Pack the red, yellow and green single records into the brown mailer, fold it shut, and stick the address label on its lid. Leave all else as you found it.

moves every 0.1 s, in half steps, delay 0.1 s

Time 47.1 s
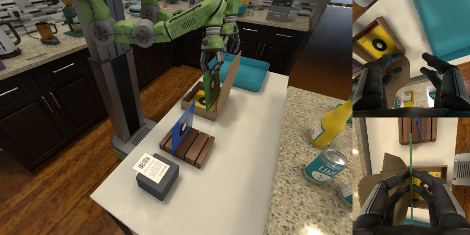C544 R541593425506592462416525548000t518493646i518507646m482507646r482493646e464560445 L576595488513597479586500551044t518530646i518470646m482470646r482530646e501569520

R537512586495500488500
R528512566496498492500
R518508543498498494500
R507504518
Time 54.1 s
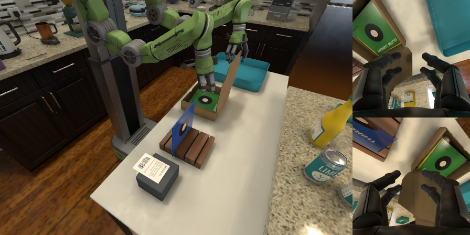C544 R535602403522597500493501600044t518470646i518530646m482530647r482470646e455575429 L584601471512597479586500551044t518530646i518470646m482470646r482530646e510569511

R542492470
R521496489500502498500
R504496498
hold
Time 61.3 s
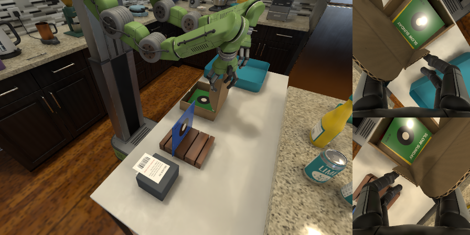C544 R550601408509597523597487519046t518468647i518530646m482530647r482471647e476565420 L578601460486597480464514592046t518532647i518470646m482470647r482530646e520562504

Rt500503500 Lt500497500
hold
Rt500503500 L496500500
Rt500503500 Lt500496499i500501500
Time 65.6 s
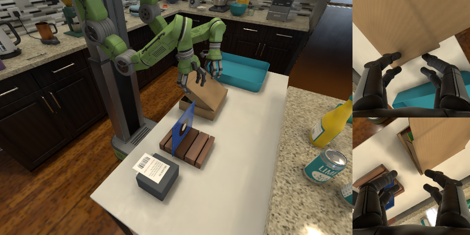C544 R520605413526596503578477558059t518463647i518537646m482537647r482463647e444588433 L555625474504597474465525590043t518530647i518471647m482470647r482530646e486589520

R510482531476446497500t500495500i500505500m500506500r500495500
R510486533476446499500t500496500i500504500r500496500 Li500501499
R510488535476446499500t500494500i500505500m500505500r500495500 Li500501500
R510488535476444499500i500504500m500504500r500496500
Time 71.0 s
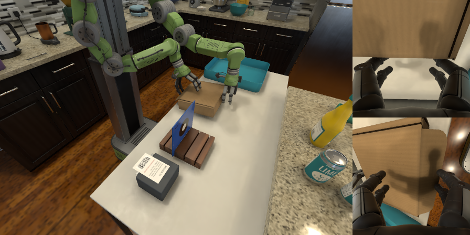C544 R520639454543587477423549541108t518438647i518562646m482562646r482439647e421597446 L579643444511599495547499588088t518552647i518448647m482448647r482552647e510576494

R502530496
R508522492
R515506491500500498500i500499501
R514494493502500502500i500498501
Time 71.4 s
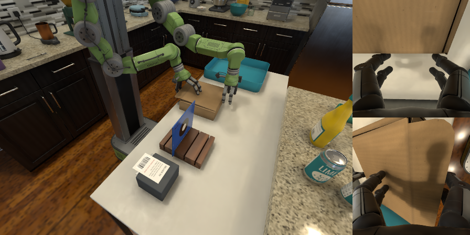C544 R522645453544587477424550541110t518438647i518564646m482562646r482438647e420598446 L579643444511599495547499588088t518552647i518448647m482448647r482552647e510576494

R512486493504500504500i500498500
R512476493504500506500
R512470493504500508500
R515466491504500508500 Li500499500
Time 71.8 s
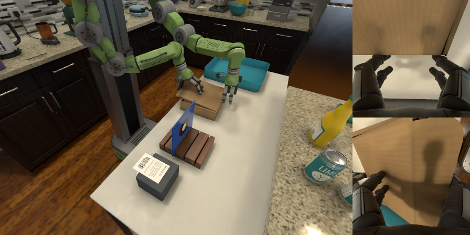C544 R524641451540589479422545542109t518438647i518563646m482564646r482438647e424597447 L579643444512599495547499588087t518552647i518449647m482448647r482552647e510576494

R519464489504500508500i500498501m500497502
R525466487503500510500m500495502 Li500498500
R531468484505500510500i500497501m500494502
R533476482507500512500i500496501m500492502
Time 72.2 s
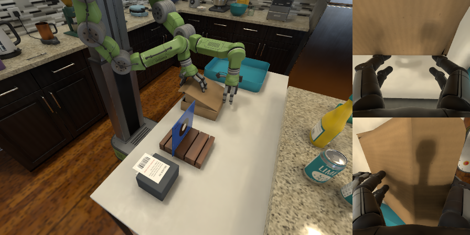C544 R528635449534592482418538543111t518438647i518565646m482567645r482438647e431595448 L580642444512599495546499589087t518552647i518449647m482448647r482552647e511575494

R535482480507502512500i500495501m500493502r500501500 Li500497499
R535492480507502514500t500506501i500491502m500490503r500508501 Lt500501500
R531498480507500514500t500510501i500487502m500487503r500513502
R523502485505500512500i500490502m500489502
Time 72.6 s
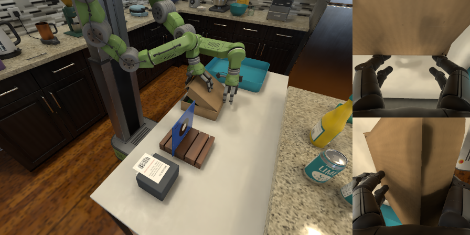C544 R535631446527595486416530545107t518438647i518560647m482563646r482438646e442591448 L580642444512599495546499589087t518552647i518449647m482448647r482552647e511575494

R513508491t500506501i500496501m500493501r500508502 Li500496499
R504510494504502508500t500502501i500501500m500499500r500503501
Rt500500501i500503500m500502500r500501501
Rt500500501i500503499m500503500r500499500
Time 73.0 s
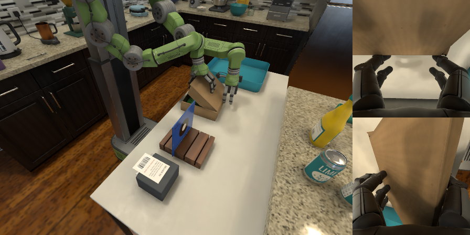C544 R538631444524596487415527546100t518441647i518556647m482558647r482441647e447589447 L580643444512599495546499589088t518552647i518449646m482448647r482552647e511575494

Rt500499500i500503500m500502500r500499500
R496508500504500506500i500502500m500501500r500499500 Li500496500
R494510504507496512500i500502500
R494516506509494519500
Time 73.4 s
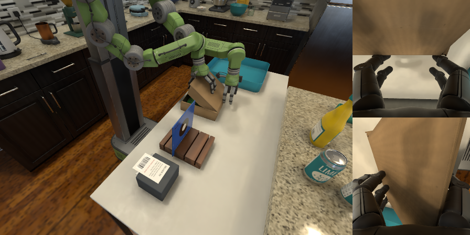C544 R538632444522597489415525546107t518437647i518561647m482563646r482438647e448589447 L579643444512599495546499589089t518552647i518448647m482448647r482552647e510576494

R492520506511494521500t500502500
R490524505511496523500t500504501m500499500r500504501
R490528505511498523500m500499501
R492530504511498523500t500505502r500506502 Li500496499
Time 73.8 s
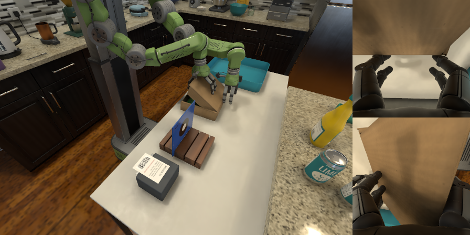C544 R537632445515599493412516544116t519431644i518563646m482564646r482431644e452587446 L579642444512599495546499589088t518552647i518449647m482448647r482552647e511575494

R492534504513498525500t500503501i500499500m500499500r500503501
R494532504513498527500t500499500i500500501m500499500r500499500
R494532504513498527500t500499500m500499500
R494532502513498527500i500499501m500499501r500500501 Lt500499500i500495499
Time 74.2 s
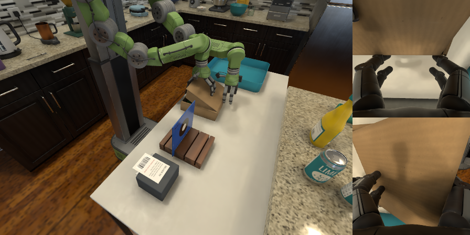C544 R535635446507600497411508545123t519428643i518567645m482568645r482428643e455585446 L579642444512599495546499589088t518552647i518449647m482448647r482552647e511575494

R496526500513498525500t499500501i500498501m500499501r500500502
R494518500511500521500t499497501i500499501m500500501r500497501
R492518502509498519500t499499502m500499502r500499502
R492518502507498516500t499500503i500499502r500500503
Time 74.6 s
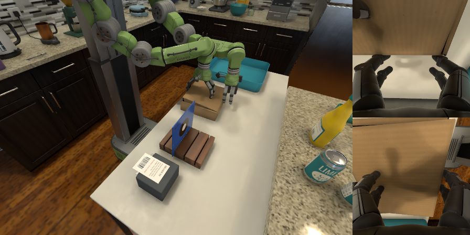C544 R535637447498600501411497545126t519427644i518570646m482571645r482427644e459583445 L579642444512599495546499589088t518552647i518448647m482448647r482552647e511575494

R492512502t499501503i500501501m500501501 Li500496499
R490510503i500503500m500502500r500500502
R490510503
R490510503504500506500 Li500497499
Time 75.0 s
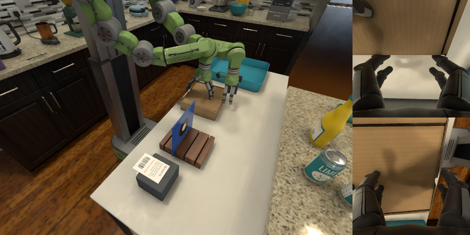C544 R534638447495600503411494545126t519426646i518571647m482572646r482425646e460582445 L579643444512599495546499589089t518552647i518447646m482448647r482552647e511576494

Rt499503501r500502501
Rt499504502r500503501
R492510502t499505502
Rr500504501
R492508502t500504501 L494498500i500497500
R490500501t500505502i500494502m500494502r500507502 L496490498
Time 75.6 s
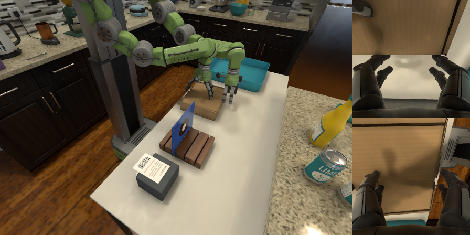C544 R534638447495600503411494545126t518426647i518572646m482572646r482426646e460582445 L579643444512599495546499589088t518552647i518448646m482448647r482552647e510576494

R488486499t500509503i500487504m500487504r500512504 L500478498i500501500m500501500r500499500
R486462491t500512503i500482504m500482504r500518505 L504456496500506500500t500499500
R483440483t500512502i500482503m500482503r500518504 L504436496500512500500t500497500i500503500m500503500r500497500
R474426465500500500500t500514502i500478502m500478502r500522503 L500420496500528500500t500495500i500506500m500505500r500495500
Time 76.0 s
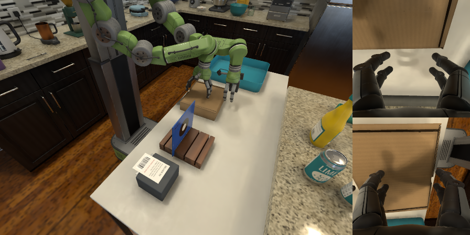C544 R532633446493600504411492544106t518436649i518558650m482558650r482439651e460581444 L580636443511599494549500587088t518551647i518448646m482449647r482551647e511575494

R463426448498500498500t500493497i500511496m500511496r500488495 L494420498502546502500t500496500i500506500m500505500r500495500
R455430437498500496500t500491497i500515496m500514496r500484495 L492438498502556502500i500506500m500505500r500495500
R450438431498500496500t500497498i500507497m500507497r500492497 L490462497502560502500t500496500i500506500m500505500r500495500
R444450427496500496500t500501498i500506497m500506497r500494497 L490480497504562502500t500493500i500506500m500505500r500495500
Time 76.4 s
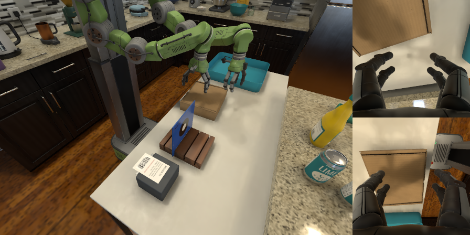C544 R525618435496600503411495545110t518434648i518560648m482560648r482436648e454577441 L579622443508599492575500566077t518547647i518454646m482454647r482546647e512570494

R442458423494502496500t500504499i500500499m500501499r500501499 L492488498504564502500t500496500i500506500m500505500r500495500
R440466421494502494500t500502499i500502499m500502499r500501499 L492494498504564502500t500497500i500505500m500505500r500495500
R438472419494502494500t500505500i500497500m500497500 L492498500502562500500t500496500i500505500m500505500r500495500
R436478418494502494500r500503500 L492500500502562500500t500495500i500505500m500505500r500495500
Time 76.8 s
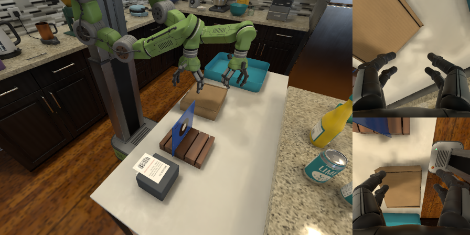C544 R513609418501600500411501546105t518439647i518560647m482561647r482438647e444574437 L578620442502600492597500525065t518541647i518460646m482460647r482540647e514567493

R436480416494500492500t500504500i500496500m500496500r500503500 L490504499502564500500t500495500i500505500m500505500r500495500
R436484416494500492500i500496500m500496500r500503500 L490504497502564500500t500495500i500505500m500505500r500495500
R438488417494502492500i500496500m500496500r500506500 L490506497502562500500t500495500i500505500m500505500r500495500
R438492417494502492500t500502500i500496500m500496500r500503500 L492506498502562498500t500495500i500505500m500505500r500495500
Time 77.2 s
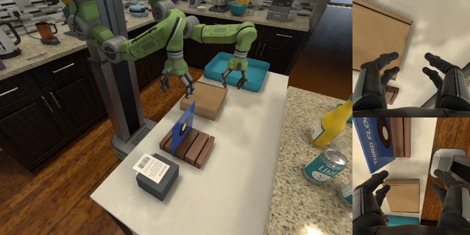C544 R500606400508600497412508546096t518444647i518556647m482556647r482441647e434574435 L576621441499600493598500479053t518535647i518466646m482466647r482534647e515565492

R438494417494502492500t500505500i500496500m500496500r500505500 L492508498502562498500t500495500i500504500m500505500r500495500
R441496415492502492500t500503500i500496500m500495500 L490508497502562498500t500495500i500504500m500505500r500495500
R443498415492502492500t500505500i500496500m500495500r500506500 L490508499502562498500t500496499i500505499m500506499r500494499
R443498415492502492500t500502500i500496500m500495500r500504500 L490508499502564498500t500485496i500521495m500521494r500479494
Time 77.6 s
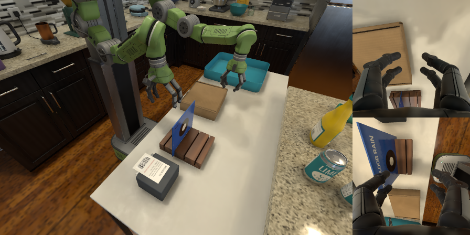C544 R488605382515599493413516547088t518448647i518552647m482551647r482446647e428576433 L575623441497600496578500438042t518529647i518471646m482471647r482529647e515563491

R442500417492502492500t500504500i500495500m500495500r500506500 L492510500502564498500t500496500i500503500m500504500r500496500
R444506417494502492500t500508500i500495500m500495500 L492510500502562498500t500497501i500502501m500501501r500499501
R447510415494502492500t500510500i500495500m500495500r500506500 L492508498502562498500t500497500i500505500m500505500r500495500
R449516413492502492500t500508500i500495500m500495500 L490508497500562498500t500485495i500521493m500521492r500479492
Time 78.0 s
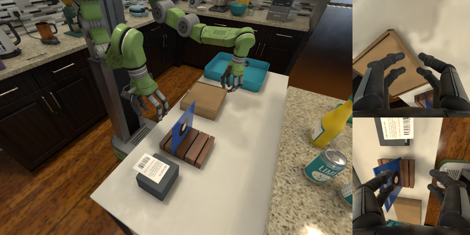C544 R477605363521597490415524547076t518454647i518546647m482545647r482452647e425578429 L573625440497600499542500409028t518522646i518478646m482479646r482521646e514562490

R453524415492502492500t500506500i500495500m500495500r500506500 L490510499500562498500t500498501i500501501m500501501r500499501e494492498
R458536418494502492500i500495500m500495500r500509500 L490512501500562498500t500496499i500505499m500505499r500495499
R468548422494502492500t500504500i500495500m500495500r500506500 L492508500500562498500t500507503i500489504m500489504r500511504
R482564433494502494500t500505500i500495500m500495500r500505500 L492508500500562498500m500493502r500507502
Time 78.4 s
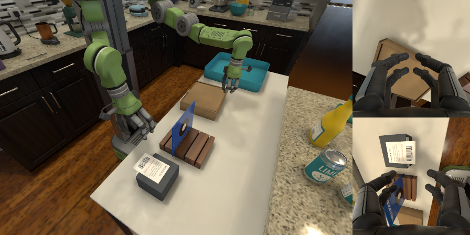C544 R467612345527595486417531547063t518462647i518541647m482540647r482460647e424580421 L571628440498600500497500400011t518515645i518488644m482489644r482512644e513561489

R495572448494502496500t500505500i500495500m500495500r500505500 L492510500500560498500
R504562466i500495500m500495500r500505500 L492510502498548498500i500497501
R507542482t500503499r500504499 L496504502498532498500
R506520496t500507498i500489498m500490498r500510498
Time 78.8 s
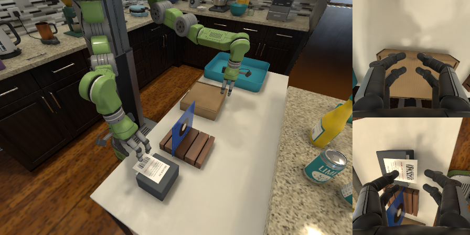C544 R466625334530594484419534547052t518467647i518535647m482534647r482465647e424584416 L570630439500600500459500409023t518519646i518481646m482482646r482518646e511562489

Rt500499500i500498500m500499500r500501500 L498498504500504500500
L498498504
Rt500496501
hold
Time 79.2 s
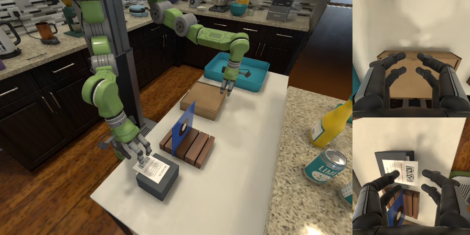C544 R467627333530594483419534547049t518467647i518532647m482532647r482468647e424585415 L570630439500600500455501410023t518519646i518481646m482481646r482519646e511562489

hold
L500498504
R502498504
hold
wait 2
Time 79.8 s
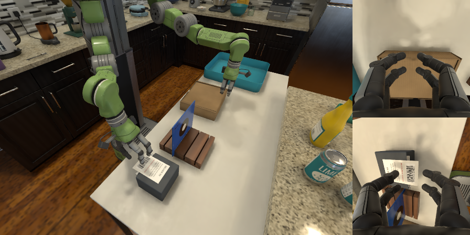C544 R467627334530594483419534547049t518467647i518532647m482532647r482467647e424585416 L570630439500600500456501410023t518519646i518481646m482481646r482519646e511562489

R500504500
R504512498
R510526499
R512536497
R516534493
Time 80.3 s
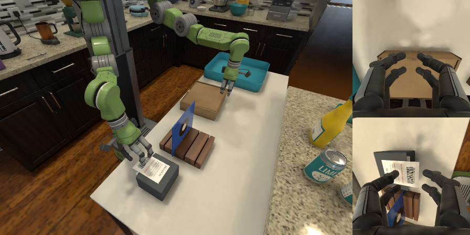C544 R468630333530594483419534547049t518467647i518532647m482532647r482467647e424585415 L570630439500600500456501410023t518519646i518481646m482481646r482519646e511562489

R519524491498500498500
R519512491
R518500493t500503500i500498500m500498500r500503500
R512492497i500495499m500495499r500505499
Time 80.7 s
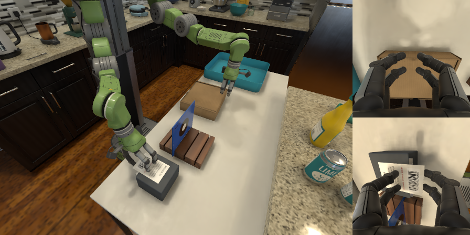C544 R472636331530594483419535547049t518467647i518532647m482532647r482467647e426586413 L570630439500600500456501410023t518519646i518481646m482481646r482519646e511562489

R504488500t500502500i500498500m500498500r500502500
R498486504t500501500i500498500m500498500r500502500
R494488506t500505499i500494499m500494499r500507499
R492490506t500502500i500498500m500498500r500502500
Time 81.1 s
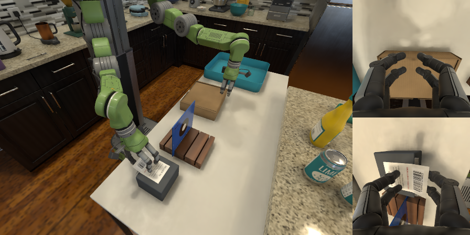C544 R474635330530594483419535547044t518470647i518530647m482530646r482470647e427585412 L570630439500600500456501410023t518519646i518481646m482481646r482519646e511562489

R494490506t500505500i500495500m500496500r500505500
R496490506t500504501i500496501m500496501r500504501
R496490504t500504500
R496490504t500505500i500495500m500495500r500505500
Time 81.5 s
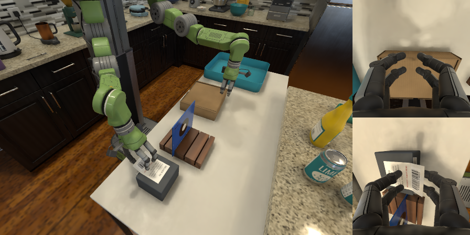C544 R473633331530594483419535547034t518475647i518525646m482525646r482475647e426585413 L570630439500600500456501410023t518519646i518481646m482481646r482519646e511562489

R498490504t500505500i500494500m500495500r500506500
R498490504t500505500i500494500m500495500r500506500
R500490502t500505500i500495500m500495500r500506500
R500492502t500505500i500495500m500495500r500505500
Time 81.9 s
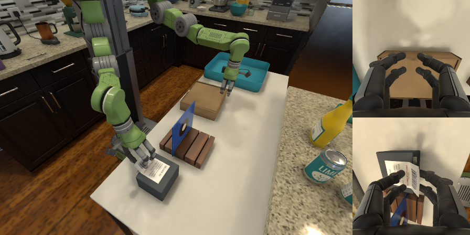C544 R472631331530594483419535547022t518481647i518519647m482520647r482482647e426585413 L570630439500600500456501410023t518519646i518481646m482481646r482519646e511562489

R500492502t500505500i500494500m500495500r500506500
R496496504t500505500m500495500
R494498506t500502500i500496499m500496499r500504499
R494500506t500506498i500491497m500491497r500509497
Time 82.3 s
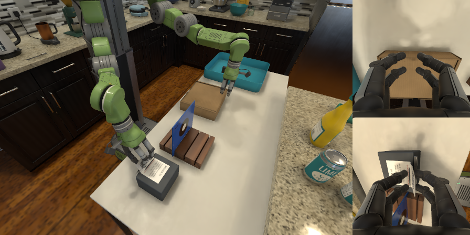C544 R472630331530594483419535547010t518487647i518513647m482514647r482488647e426585413 L570630439500600500456501410023t518519646i518481646m482481646r482519646e511562489

R496498506t500504500i500495500m500495500r500505500
Rt500504501r500504501
R498498504t500503501i500498501m500498501r500498501
Rt500505500i500497500m500501500
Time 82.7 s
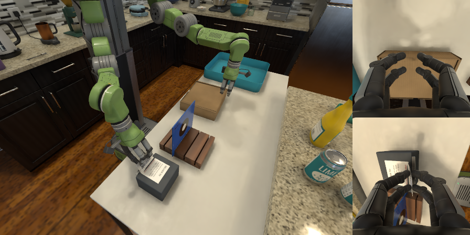C544 R471630331530594483419535547000t518491647i518507646m482508646r482493647e425585414 L570630439500600500456501410023t518519646i518481646m482481646r482519646e511562489

Rt500503498i500495498m500495498r500506497
Rt500505497i500491496m500492497r500510496
Rm500492497
R500498502
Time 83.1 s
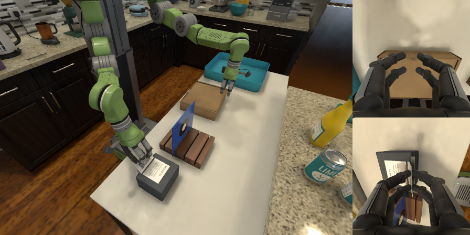C544 R471630331530594483419535547000t518493647i518506646m482507646r482494646e425585414 L570630439500600500456501410023t518519646i518481646m482481646r482519646e511562489

R502488502m500494497
R504472500
R506452498
R508436498
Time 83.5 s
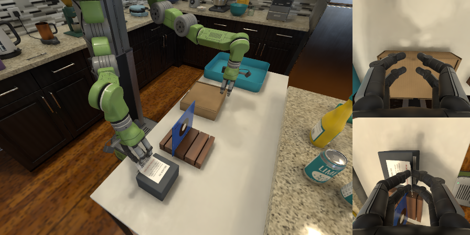C544 R472628331530594483419535547000t518493646i518506646m482507646r482494646e426584413 L570630439500600500456501410023t518519646i518481646m482481646r482519646e511562489

R512420499
R518412503498500498500
R533408512496498496500
R549410521496498492500
